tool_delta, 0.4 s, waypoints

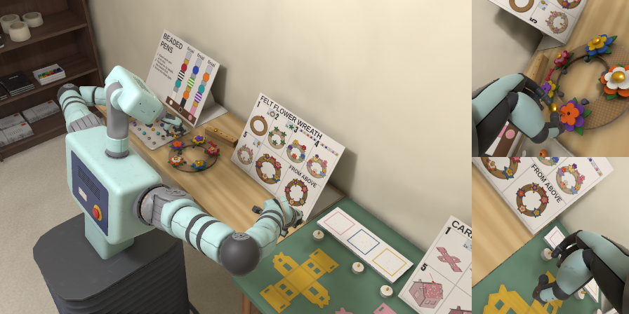R 172 1141 938, 1 100 1, 70 -1 72, 21, tips 13 16 91, 14 63 91, 5 37 62. L -245 1187 1462, 0 100 0, -98 0 -18, 6, tips 14 -25 90, 15 -50 92, 6 -36 59. Base. Camera 1253, 0 66 75, 100 0 0

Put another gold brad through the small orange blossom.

R500500500500500500499t500500500i500500500m500500500 L501498504501500500498t500499499i500502499m500500500 B500500500
